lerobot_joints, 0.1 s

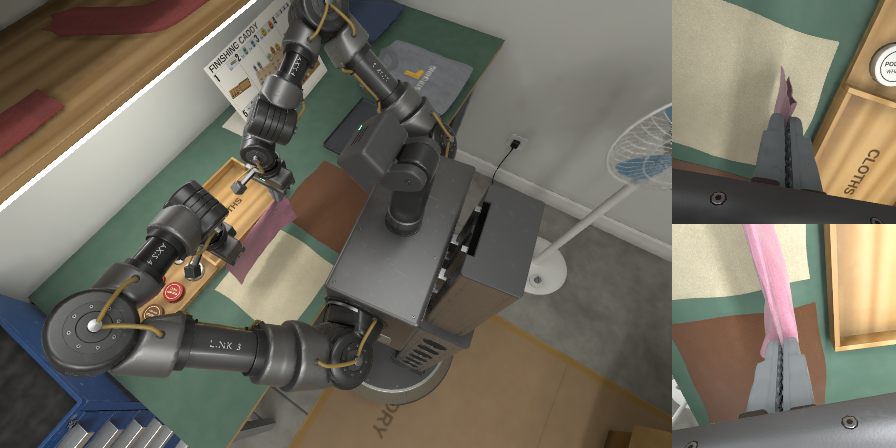R joints 133 7 -107 119 -58 32 120, 404 -44 164, -1 0 -100, 99 -10 -1, 2. L joints 131 25 -107 126 -68 29 96, 422 158 162, -1 1 -100, 100 -9 -1, 2. Torso joints 590. Base. Camera 26 321 958, 23 -40 -89, -90 -43 -4
{"right_j1.pos": 133.2, "right_j2.pos": 6.9, "right_j3.pos": -107.2, "right_j4.pos": 118.8, "right_j5.pos": -58.2, "right_j6.pos": 31.8, "right_j7.pos": 120.3, "right_grip.pos": 2, "left_j1.pos": 130.8, "left_j2.pos": 24.9, "left_j3.pos": -107.5, "left_j4.pos": 126.4, "left_j5.pos": -68.3, "left_j6.pos": 29.5, "left_j7.pos": 96.4, "left_grip.pos": 2, "t1.pos": 589.7, "forward.pos": 0.0, "left.pos": 0.0, "turn_left.pos": 0.0}

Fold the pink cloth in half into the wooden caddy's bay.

{"right_j1.pos": 133.3, "right_j2.pos": 6.1, "right_j3.pos": -107.0, "right_j4.pos": 118.3, "right_j5.pos": -58.3, "right_j6.pos": 32.1, "right_j7.pos": 120.6, "right_grip.pos": 2, "left_j1.pos": 130.9, "left_j2.pos": 25.7, "left_j3.pos": -107.6, "left_j4.pos": 126.9, "left_j5.pos": -68.4, "left_j6.pos": 29.3, "left_j7.pos": 96.0, "left_grip.pos": 0, "t1.pos": 589.7, "forward.pos": 5.2, "left.pos": -0.1, "turn_left.pos": -3.5}
